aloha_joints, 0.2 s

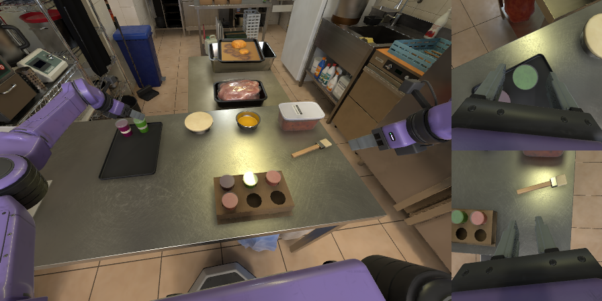R joints 110 114 102 133 66 106 -23, 367 -420 233, 49 9 -86, 17 -98 0, 30. L joints 95 28 73 35 112 65 -60, 769 276 105, 46 -39 -80, -64 -77 0, 70. Torso joints 744. Base. Head -10 51. Camera 125 -12 575, 62 -11 -77, -17 -99 0
[1.655, 0.494, 1.267, 0.610, 1.951, 1.134, -1.054, 0.75, 1.913, 1.995, 1.780, 2.329, 1.155, 1.848, -0.398, 0.32, 0.744, 0.000, 0.000, 0.000, -0.167, 0.886]

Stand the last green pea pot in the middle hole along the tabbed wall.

[1.582, 0.429, 1.291, 0.502, 1.974, 1.115, -1.105, 0.75, 1.913, 1.995, 1.781, 2.330, 1.155, 1.849, -0.397, 0.32, 0.744, 0.000, 0.000, 0.001, -0.166, 0.886]
